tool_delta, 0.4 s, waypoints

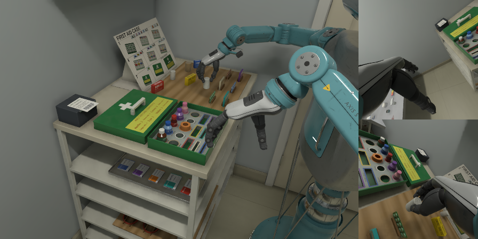R 153 548 1169, 0 100 0, -100 0 -7, 20, tips 14 33 125, 22 67 127, 3 69 126. L 147 387 502, 0 100 0, 99 0 -12, 96, tips 15 12 123, 21 -106 124, 4 -106 125. Base. Camera 680, 2 55 83, 100 -4 0

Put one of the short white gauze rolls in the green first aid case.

R597548500500500486486t500511497i500496499m501495499 L500500501 B500499500
